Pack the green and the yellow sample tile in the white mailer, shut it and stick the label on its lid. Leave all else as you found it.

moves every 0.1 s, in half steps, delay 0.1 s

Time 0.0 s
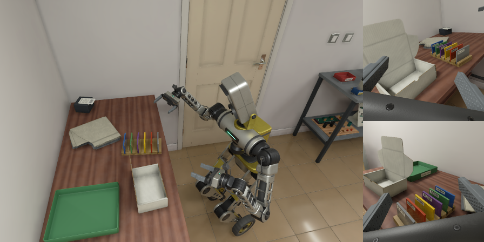C540 R474728552441507419421473555110e555777600 L525733432413507549547539579110e614789407

hold
R500496500 L500496500
R500484500e500484500 L500484500e500484500
R500468500e500466500 L500468500e501466502
R500454500e500456500 L500454500e499456498
R500446500e495452503 L500448500e493452492
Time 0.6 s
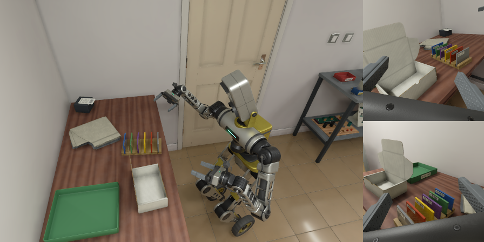C540 R474724552441507419421473555110e555773600 L525729432413507549547539579110e613785407

R500450500e497454502 L500452500e495454496
R500456500e500458500 L500456500e500456500
R500460500e502458499 L500458500e501458502
R500458500e500458500 L500458500e500458500
R500460500e500460500 L500460500e500460500
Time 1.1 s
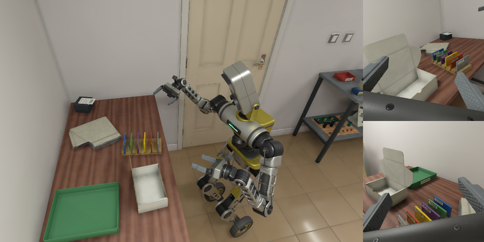C540 R474710552441507419421473555110e554761600 L525715432413507549547539579110e612773406

R500462500e502460499 L500462500e501460502
R500470500e507464496 L500470500e508464507
Re506480494 L500484500e509478509
R500498500
hold
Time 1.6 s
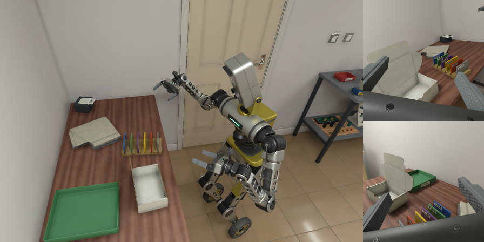C540 R474703552441507419421473555110e555752599 L525708432413507549547539579110e614763407

hold
hold
hold
R500498500 B507500494
B522500482
B537499469
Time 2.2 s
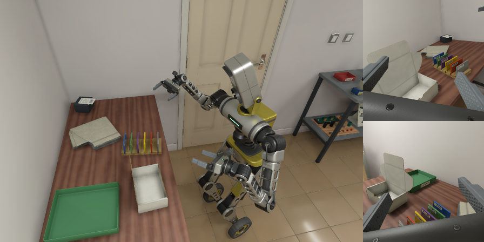C540 R474703553441507420421473555110e555752599 L525707432413507549548539579110e612764406

R495504498 B545498462
B544498463
B534499472
B517500486
hold
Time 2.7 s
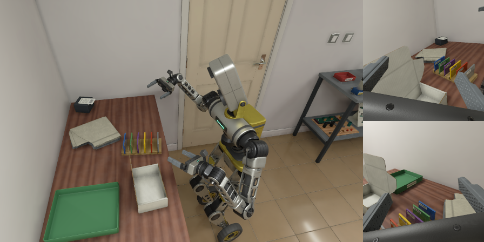C540 R461703559432507427428473564110e548752595 L497708432420507559557539573110e582764397

R504496500
hold
hold
hold
hold
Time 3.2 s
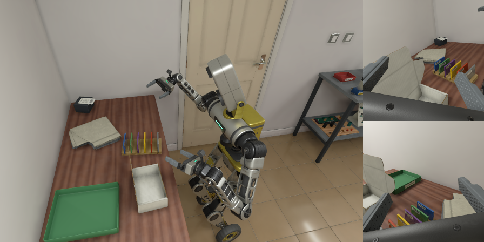C540 R461703559431507428429473565110e548752595 L497708433420507559557539572110e581764397

hold
R489500504503504505497
R475500509507508512500
R459500513511514517500
R448500517514516522496
R444498519518518524500
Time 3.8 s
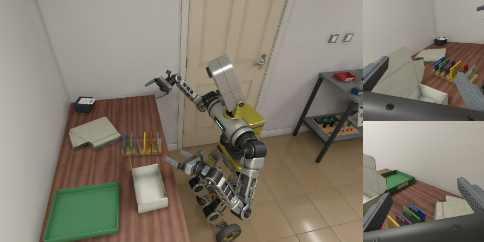C540 R456703561427505432435465567107e546752595 L497708433420507559557539572110e581764396

R443498520521520525497
R446496518522520527500
R449496519522520527500
R452496517523520524500
R454496516524520523496
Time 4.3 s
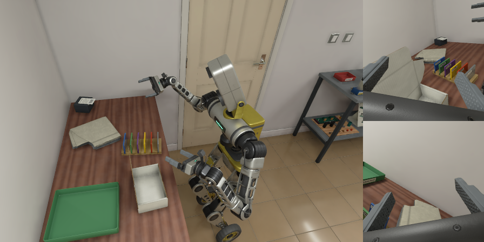C540 R441702566416497446458439567100e541752594 L497708433420507559557539572110e581764396

R458494514526520522500
R459492513526518522497
R462492510526518522500
R464492509526518522500
R465490508527518519500
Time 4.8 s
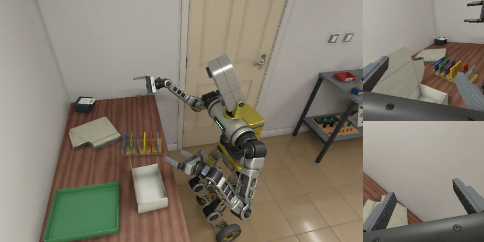C540 R430700569409490460485418555093e536752593 L497708433420507559557539572110e581764396

R467490507527518519497
R471488505528516521500
R474488503530516520500
R475486500529516518500e485492502
R476486497529516518496
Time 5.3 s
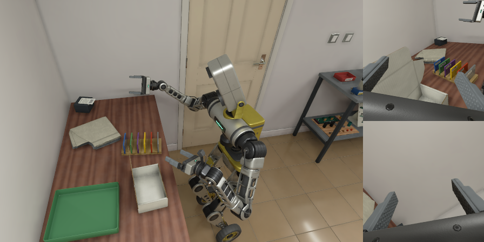C540 R421697571406481471509406532090e531750593 L497708433420507559557539572110e581764396

R477486496529516518500
R479486496529516518497
R481484495531516519500
R483482494531514519500
R485482490530514518500
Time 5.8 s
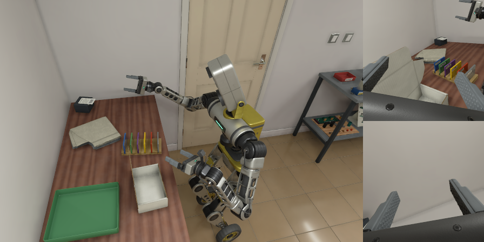C540 R415693569407471478529404503083e526750591 L497708433420507559557539572110e581764397

R487482489529514518496
R488482486529514518500
R489482483531514519500
R490482483531514519500
R492482482530514518497
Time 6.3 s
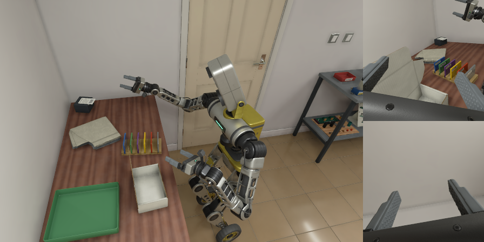C540 R412688566410461480544414472079e520749589 L497708433420507559557539572110e581764397

R494480481529514518500
R495482478530514520500
R495482475531514519500
R497482474531514519496
R499482473530512520500
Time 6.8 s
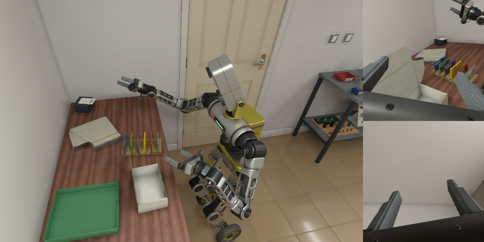C540 R410683560416451479552435444076e515750585 L497708433420507559557539572110e581764397

R498484471530512520500
R500484470530512520500
R500486468530512520497
R502486467530512520500
R504486466530512520500
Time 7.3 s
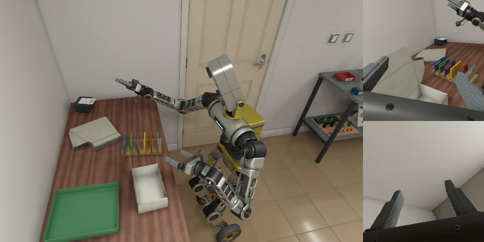C540 R410679552423442474553464423069e511749582 L497708433420507559557539572110e581764397

R504488466530512520500
R505488463530512522497
R506492462530512522500
R506492462530510522500
R506494462530510522500
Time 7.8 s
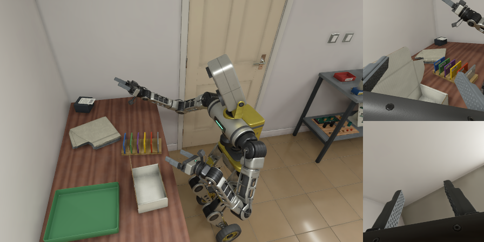C540 R411676543432436465547498412066e508748580 L497708433420507559557539572110e581764397

R507494459529510523496
R509496458529510523500
R509498458529510523500
R511502457529508523500
R511502457529508523497
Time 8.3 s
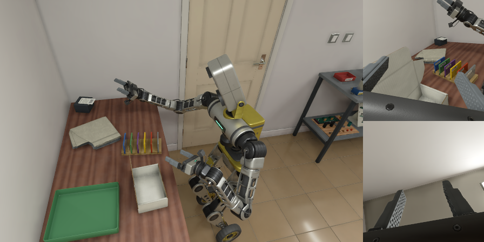C540 R413674532442433453536532412062e504746578 L497708433420507559557539572110e581764397

R512504459530508525500
R512506459530508525500
R511508457528508526500
R511510457528506526496
R512512459527506524500
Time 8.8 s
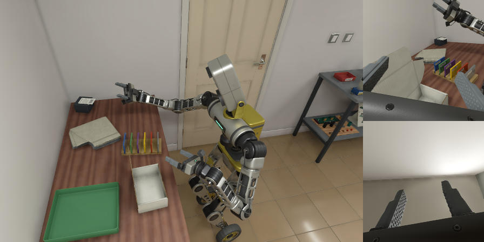C540 R416676520453436439518561423059e501744577 L497708433420507559557539572110e581764397

R514514460528506526500
R513518458528504526500
R513520461528504526500e491496491
R513520461528504526500
R510520465527504524500
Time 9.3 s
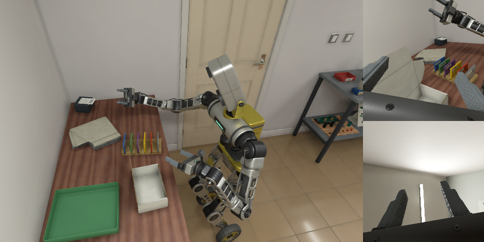C540 R420680509465444425498580441055e499742575 L497708433420507559557539572110e581764397

R506514478516502516500
hold
hold
hold
hold
R506512485512502509497
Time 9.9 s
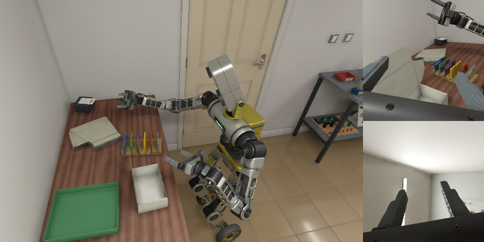C540 R421683505470449419486586451055e498742575 L497708433420507559557539572110e581764397

R511524471523502521500
R513528465529500527500
R510532469529500527497
R511536471527500528500
R511536471526500527500
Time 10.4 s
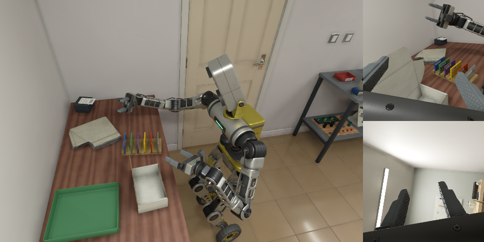C540 R423689498477461411470590468049e496740574 L497708433420507559557539572110e581764397

R510538472528498526500
R510538476529498527496
R509540479529498527500
R508544482528496526500
R507544484526494527500
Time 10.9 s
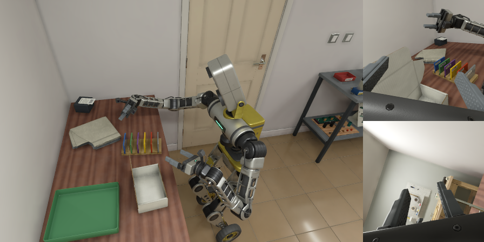C540 R426699491486480403448585490045e494737574 L497708433420507559557539572110e581764397

R507546487526494527497
R508546489528494526500
R505546493530494525500
R504548495528492526500
R503550498528492526496
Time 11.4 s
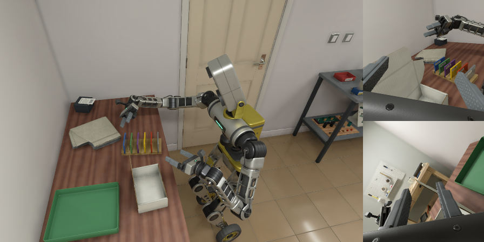C540 R428710488493500400430572505042e492734574 L497708433420507559557539572110e581764397

R504550503530492525500
R503550505529490523500
R500550509529488523500
R500550512529488523497
R500550516530488522500
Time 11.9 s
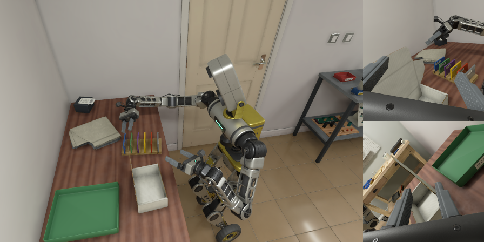C540 R429725489499528404414548515038e490731573 L497708433420507559557539572110e581764397

R500548521530488522500
R499548523530486520500
R497548527530486520496
R497546531530486518500
R497544536530484518500
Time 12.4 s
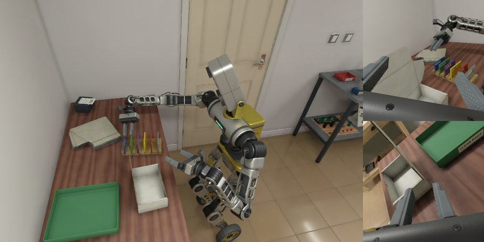C540 R428738494502553415404526514031e489727574 L497708433420507559557539572110e581764397

R496544539532484517500
R495542541532484517497
R496538546531484515500
R494536551532482512500
R494532551531484510500
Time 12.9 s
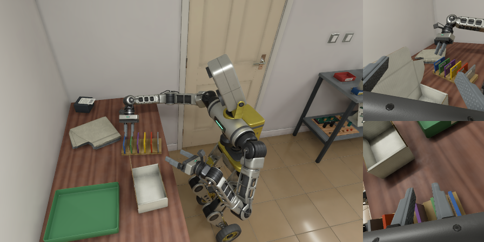C540 R427749505503576435400508504028e488724574 L497708433420507559557539572110e581764397

R496526546528486510500
R496520539523488508500
R497514527516492505500
R498508513508496502500
hold
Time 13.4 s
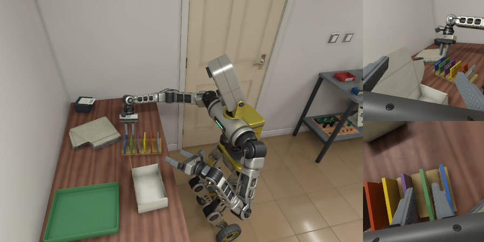C540 R426756516504589454400500492028e487721574 L497708433420507559557539572110e581764397

R500500500
hold
R500504500
R501530497
R503556494
R502564492
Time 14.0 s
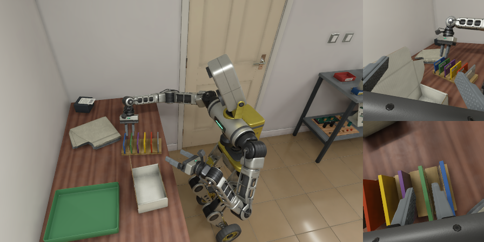C540 R426760516504589455400500492028e487722574 L497708433420507559557539572110e581764397

R501558490
R501550490
R501540490
R501522493
hold
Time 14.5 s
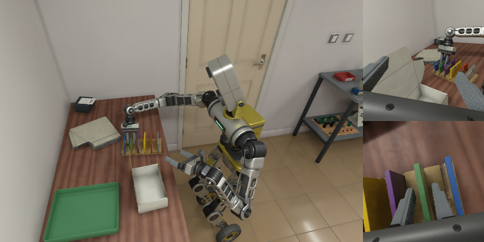C540 R427774514504589455400500492028e488727573 L497708433420507559557539572110e581764397

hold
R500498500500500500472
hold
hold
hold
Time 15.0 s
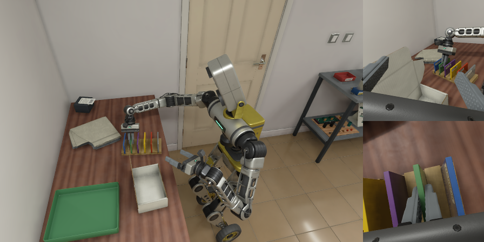C540 R427774514504589455400500492008e488727572 L497708433420507559557539572110e581764397

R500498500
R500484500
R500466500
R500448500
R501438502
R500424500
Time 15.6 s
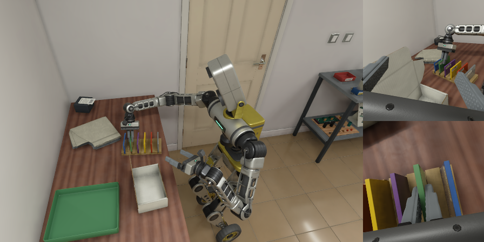C540 R427768514504589455400500492008e488725573 L497708433420507559557539572110e581764397

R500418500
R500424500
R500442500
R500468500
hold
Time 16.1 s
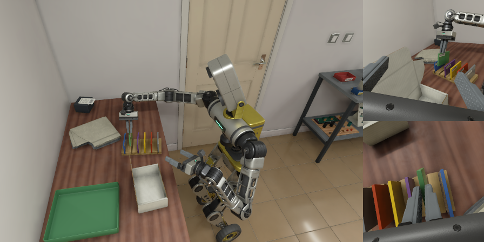C540 R427748514504589455400500492007e485718573 L497708433420507559557539572110e581764397

hold
R500500500
R500502500
R499512503
R498526505
R499536507
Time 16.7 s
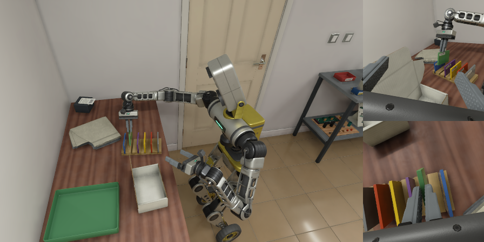C540 R427749514504589455400500492007e485718573 L497708433420507559557539572110e581764397

R499540507
R499538507
R499534507
R498530505
R499528503
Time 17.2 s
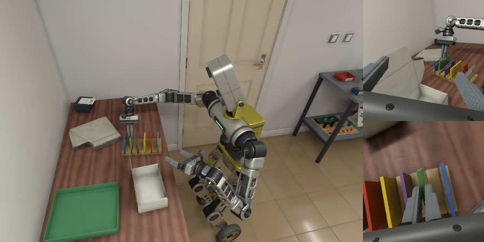C540 R426758516504589455400500492007e487721574 L497708433420507559557539572110e581764397

R500524496
R501520490
R501518486
R502516483
R503518480
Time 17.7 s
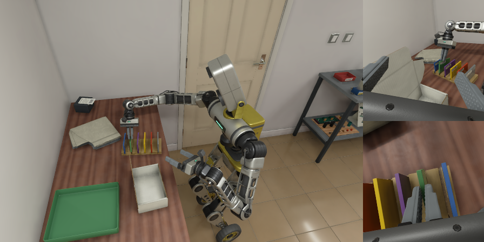C540 R426763514504589455400500492007e487723573 L497708433420507559557539572110e581764397

R502520483500500500521
R501514490
hold
hold
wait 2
R501514502500498500500
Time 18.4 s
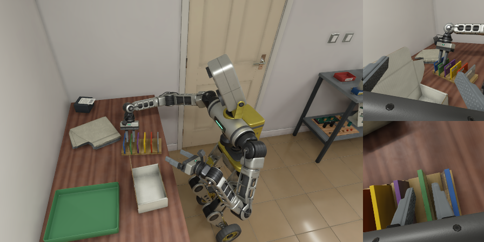C540 R427767511504589455400500492028e487725572 L497708433420507559557539572110e581764397

R501528502
R499534503
R499530503500498500500
R501518502
hold
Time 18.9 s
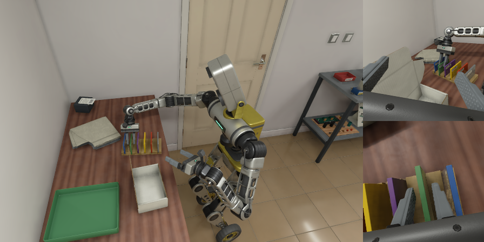C540 R427773511504589455400500490028e487727571 L497708433420507559557539572110e581764397

hold
R498500501500500500472
hold
R500500500
hold
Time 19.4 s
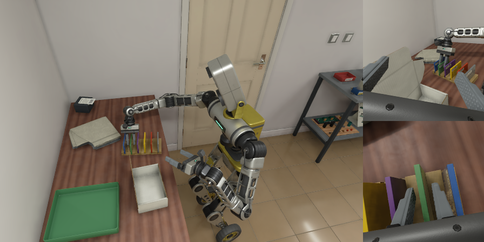C540 R427774511505589455401500490028e487727571 L497708433420507559557539572110e581764397

hold
hold
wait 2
R500498500
R500484500
R500468500
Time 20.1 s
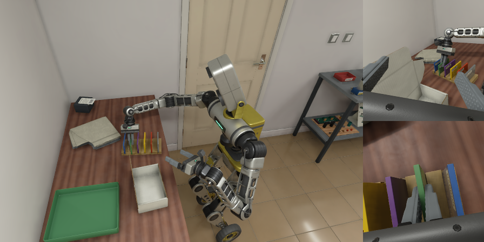C540 R427774512505589455401500490008e488727571 L497708433420507559557539572110e581764397

R500452500
R500440500
R500426500
R499416498
R500420500
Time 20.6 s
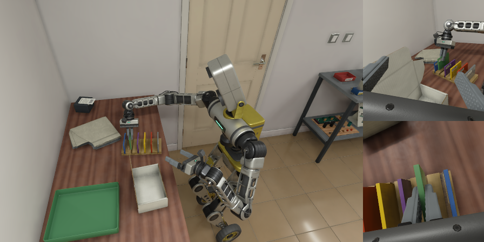C540 R427760512504589455401500490008e486722572 L497708433420507559557539572110e581764397

R500436500
R500464500
hold
hold
hold
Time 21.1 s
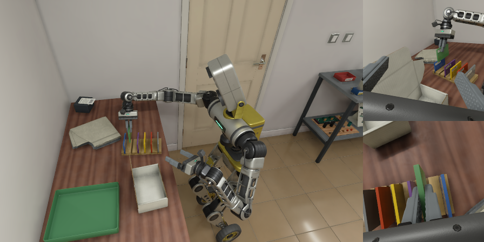C540 R427747511504589455401500490008e484717571 L497708433420507559557539572110e581764397

hold
R511502483497508495500
R525502463495518491500
R538500445493524488500
R545500436490528487500
R548502430490532485500
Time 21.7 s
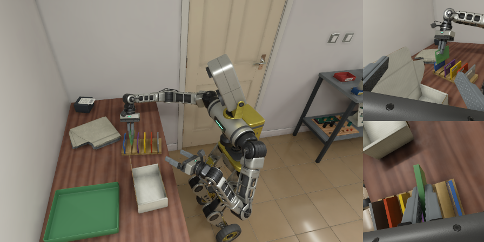C540 R432747505504588452400505501008e485719572 L497708433420507559557539572110e581764397

R550500429490534485500
R548500425489534483500
R546502426489532483500
R541502425489532483500
R537502422489532483500
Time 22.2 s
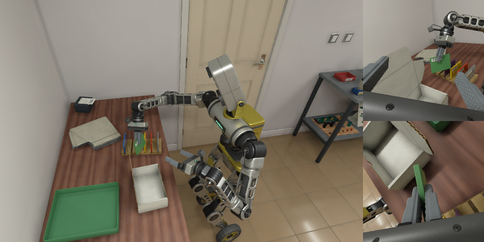C540 R444747485500582443407520529008e486724571 L497708433420507559557539572110e581764397

R532502421490534485500
R529502420490534485500e493524458
R523500418489534483500
R518500417489534483500
R515502416490532485500
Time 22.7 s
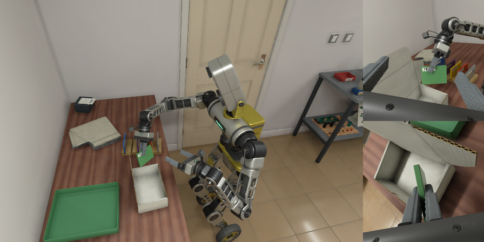C540 R452748466494577437421535551008e485730561 L497708433420507559557539572110e581764397

R513504415490532485500
R511508416490534485500
R511516421490534485500
R510534428489534483500
R509554438489534483500
